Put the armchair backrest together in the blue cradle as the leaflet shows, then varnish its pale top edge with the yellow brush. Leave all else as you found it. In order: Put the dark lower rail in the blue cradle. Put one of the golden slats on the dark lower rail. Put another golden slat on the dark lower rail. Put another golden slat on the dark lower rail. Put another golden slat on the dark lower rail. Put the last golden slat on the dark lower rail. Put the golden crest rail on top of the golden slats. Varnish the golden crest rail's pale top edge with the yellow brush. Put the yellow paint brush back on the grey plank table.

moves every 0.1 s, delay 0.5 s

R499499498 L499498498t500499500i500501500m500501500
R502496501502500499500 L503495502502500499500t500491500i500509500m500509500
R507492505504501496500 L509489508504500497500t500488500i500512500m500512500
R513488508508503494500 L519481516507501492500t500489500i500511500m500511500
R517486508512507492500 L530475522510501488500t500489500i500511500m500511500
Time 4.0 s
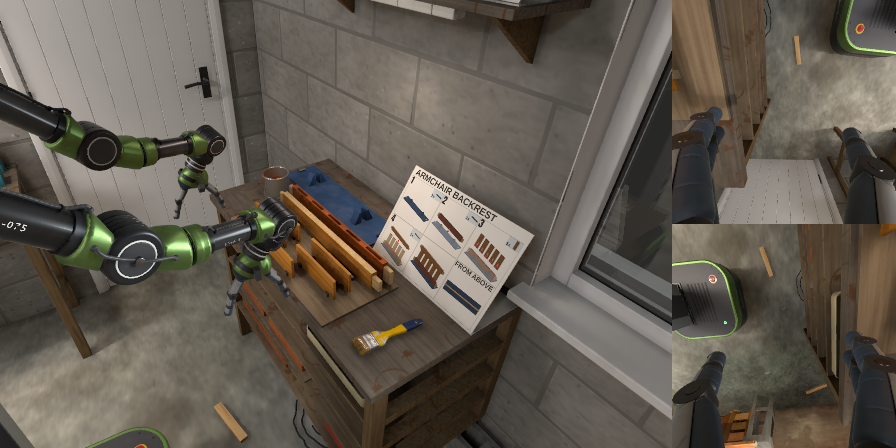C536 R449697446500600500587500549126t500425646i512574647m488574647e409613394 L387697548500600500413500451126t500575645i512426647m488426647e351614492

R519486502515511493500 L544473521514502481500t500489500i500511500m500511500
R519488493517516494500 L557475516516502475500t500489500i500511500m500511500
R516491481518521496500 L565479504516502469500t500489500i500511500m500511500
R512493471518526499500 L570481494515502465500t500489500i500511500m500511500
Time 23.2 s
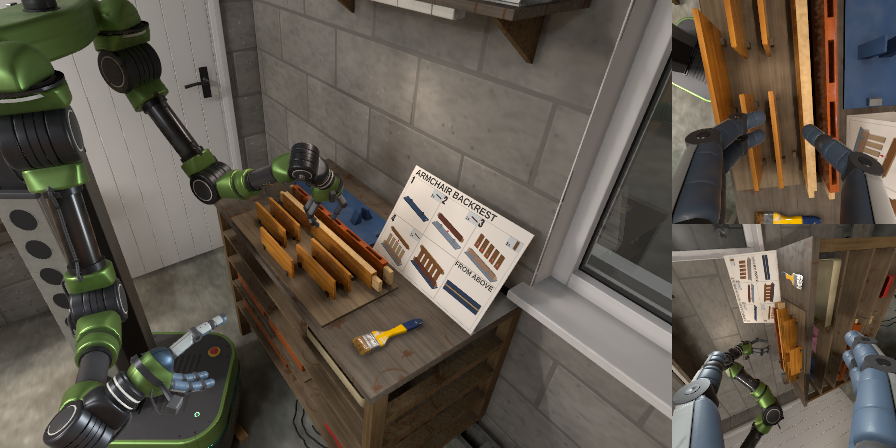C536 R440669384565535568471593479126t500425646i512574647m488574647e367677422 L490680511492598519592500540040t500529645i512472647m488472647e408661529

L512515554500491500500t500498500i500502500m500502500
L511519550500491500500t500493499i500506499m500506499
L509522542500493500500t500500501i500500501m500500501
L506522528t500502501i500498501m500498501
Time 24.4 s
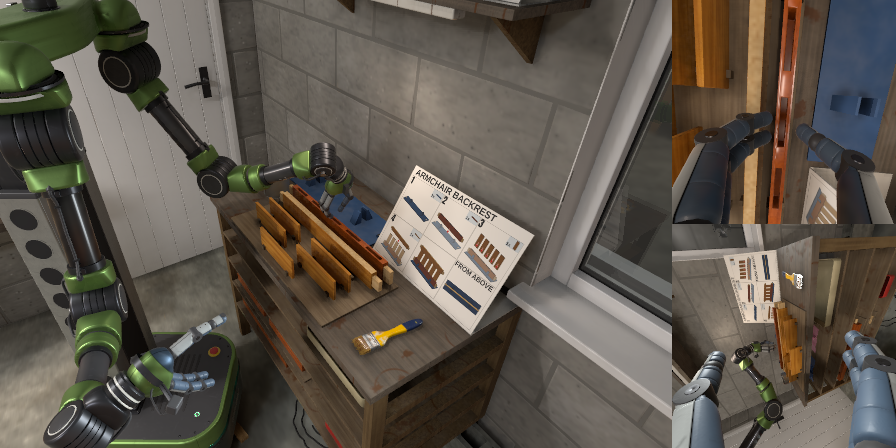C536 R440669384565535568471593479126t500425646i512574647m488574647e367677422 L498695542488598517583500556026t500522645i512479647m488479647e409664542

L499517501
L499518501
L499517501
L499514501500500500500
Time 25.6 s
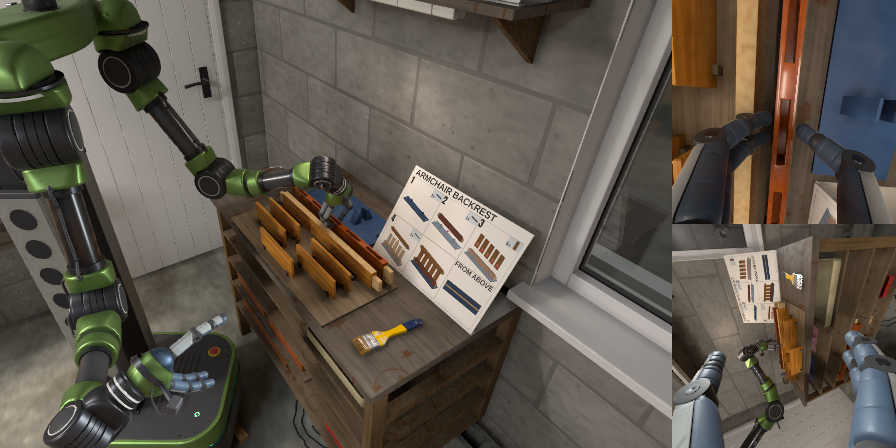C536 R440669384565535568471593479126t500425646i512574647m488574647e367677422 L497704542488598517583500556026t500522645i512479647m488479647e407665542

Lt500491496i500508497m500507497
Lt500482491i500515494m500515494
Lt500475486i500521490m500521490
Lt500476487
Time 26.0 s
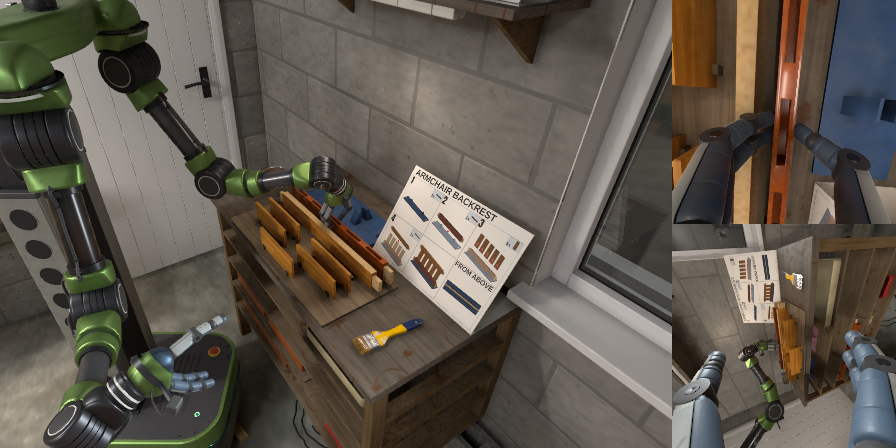C536 R440669384565535568471593479126t500425646i512574647m488574647e367677422 L497704542488598517583500556018t500517646i512483647m488483647e407665542

Lt500477488i500521491m500521491
hold
hold
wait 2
L500498500
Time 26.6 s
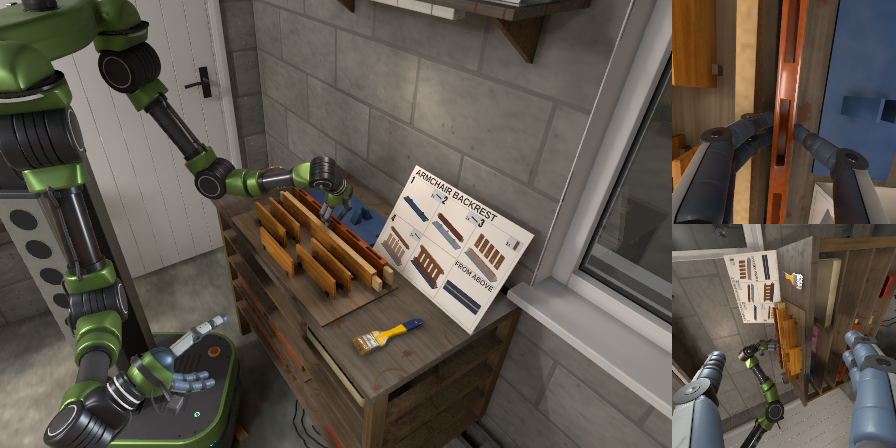C536 R440669384565535568471593479126t500425646i512574647m488574647e367677422 L497704542488598517583500556014t500515644i512484646m488484646e407665542

L500497500
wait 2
L499486501
L499474501
L499457501
L499446501
L499438505
L498439512
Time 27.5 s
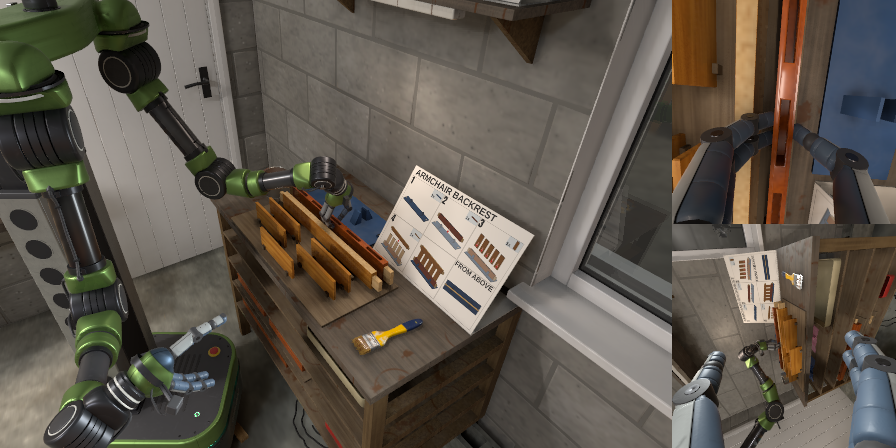C536 R440669384565535568471593479126t500425646i512574647m488574647e367677422 L498704542488598517583500556014t500515644i512484646m488484646e407665542

L497454530
L495473547499500501500
L494488560499500502500
L493495565
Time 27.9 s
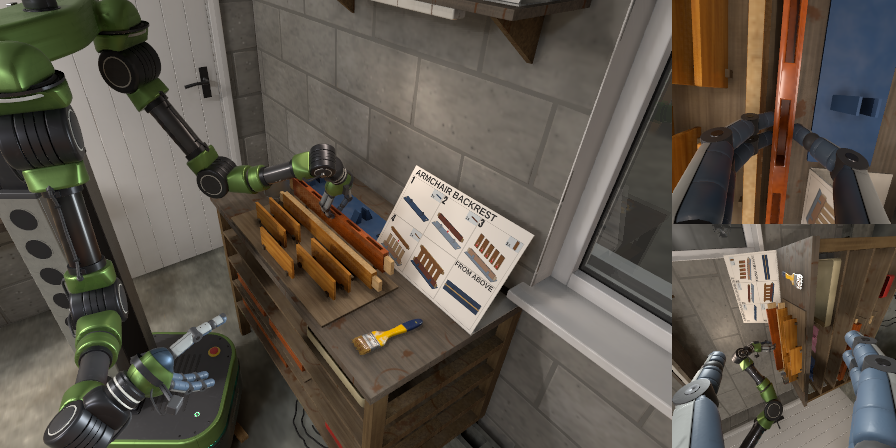C536 R440669384565535568471593479126t500425646i512574647m488574647e367677422 L498692542489598517583500556014t500515644i512484646m488484646e409664542

L493498565500501501500
L493499565500501501500
L494500564
L495501563499500501500
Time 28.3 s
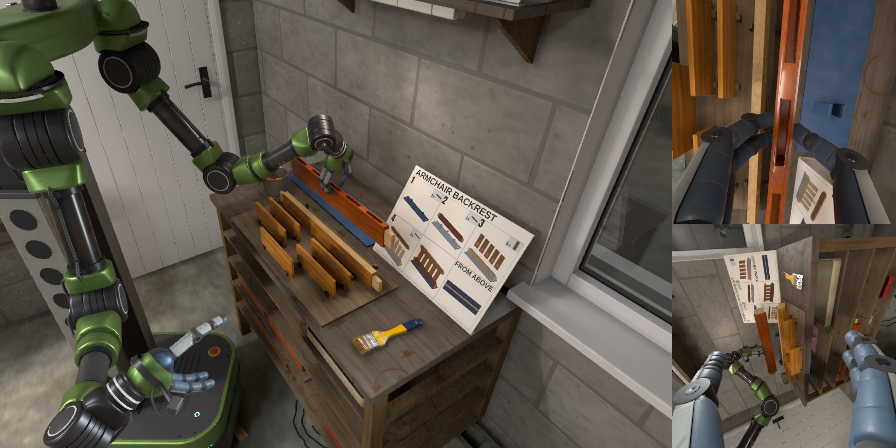C536 R440669384565535568471593479126t500425646i512574647m488574647e367677422 L497676550488598517583500556014t500515644i512484646m488484646e413661544

L498508557
L503515549
L508524536
L512528525500501500500
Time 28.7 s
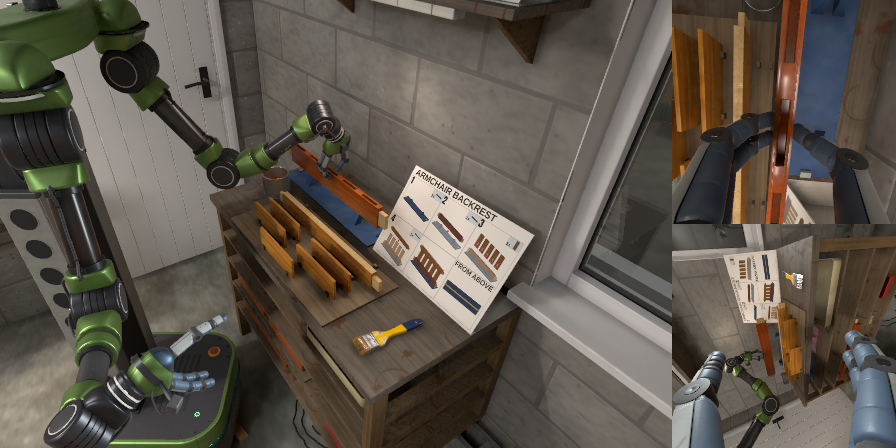C536 R440669384565535568471593479126t500425646i512574647m488574647e367677422 L495675572487598516583502555014t500515644i512484646m488484646e412663554

L512527515
L510522509
L506513504
hold
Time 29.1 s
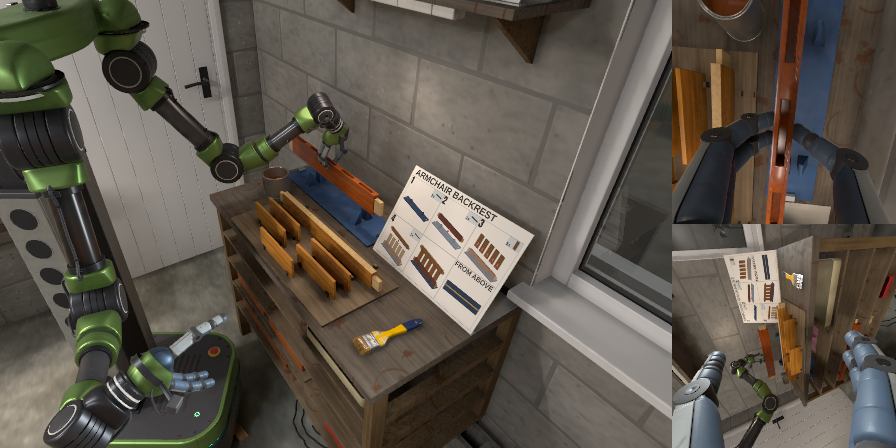C536 R440669384565535568471593479126t500425646i512574647m488574647e367677422 L494678592485598515583504555014t500515644i512484646m488484646e412663562

hold
hold
hold
hold
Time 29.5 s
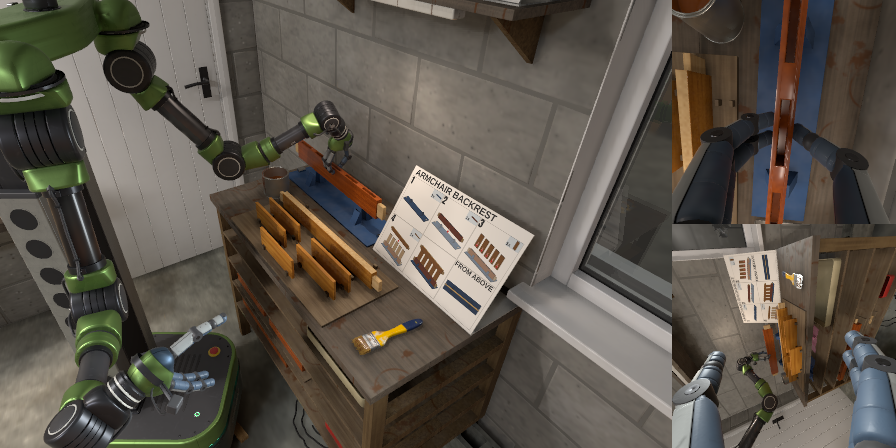C536 R440669384565535568471593479126t500425646i512574647m488574647e367677422 L498688600485598515584505555014t500515644i512484646m488484646e412662565

L499498499
hold
hold
hold
L499500499500499500500
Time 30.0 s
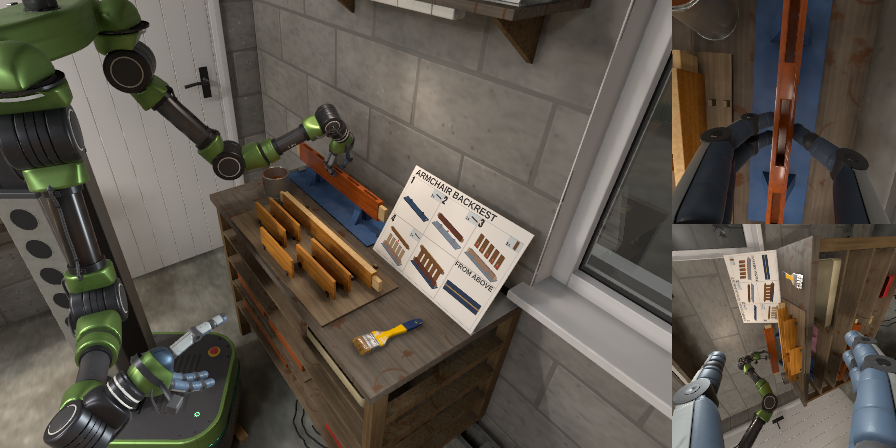C536 R440669384565535568471593479126t500425646i512574647m488574647e367677422 L499690600485598515584504555014t500515644i512484646m488484646e412662565

L499502498
L500503498
L500503498
L500503499
L499504499
L499504500
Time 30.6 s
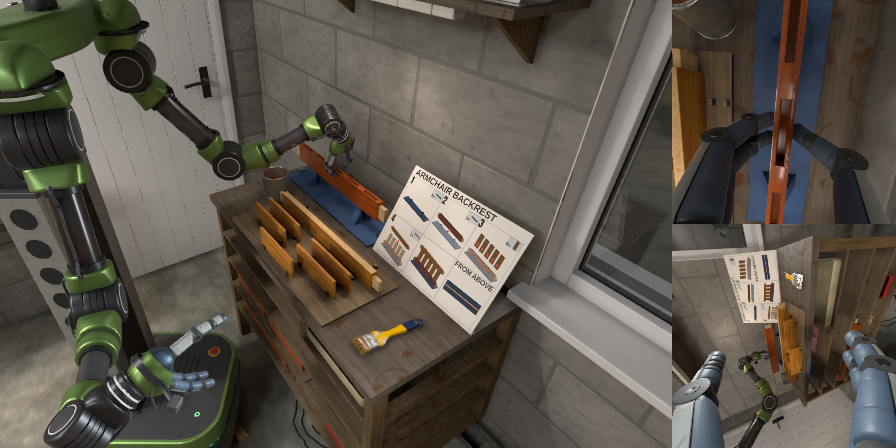C536 R440669384565535568471593479126t500425646i512574647m488574647e367677422 L499690600485598515583504555014t500515644i512484646m488484646e412662565

L499505500
L499506500
L498508500
L499512500t500478489i500522490
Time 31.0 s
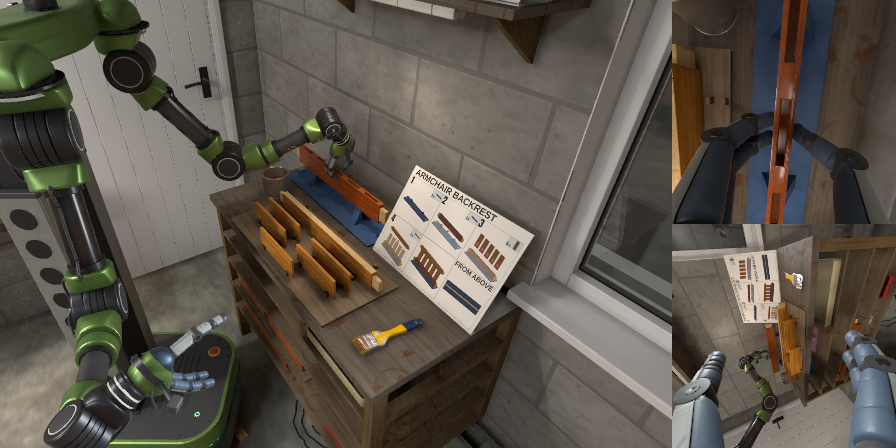C536 R440669384565535568471593479126t500425646i512574647m488574647e367677422 L499692599485598515583504555014t500515644i512484646m488484646e412662565

L499516500
L499519500
L499519500
L498515500
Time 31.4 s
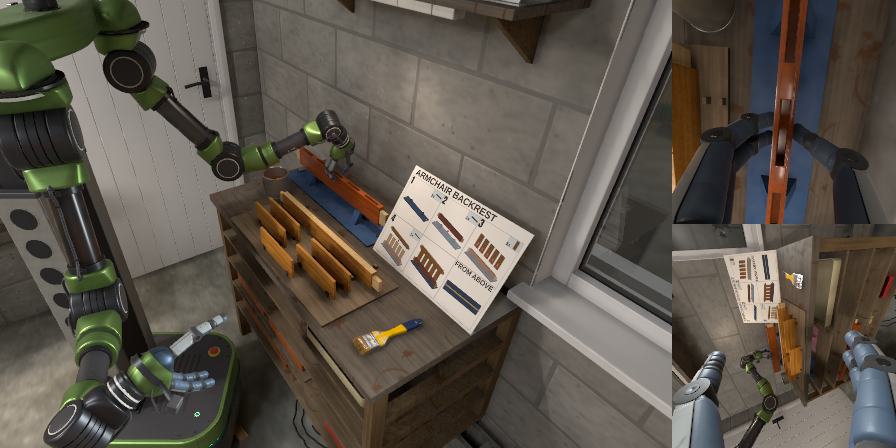C536 R440669384565535568471593479126t500425646i512574647m488574647e367677422 L499695599485598515583504555014t500515644i512484646m488484646e411663565

L498510500
hold
L499503500
hold
